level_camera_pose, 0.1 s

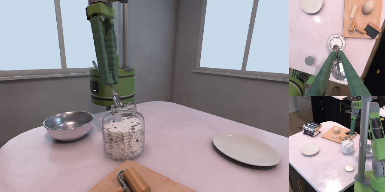R -113 79 511, 10 99 -4, -40 0 -92, 6. Camera 324, 1 26 97, 100 -2 0
R472520378510599496460500408006

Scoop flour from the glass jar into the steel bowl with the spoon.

R476527376509600495460499408000
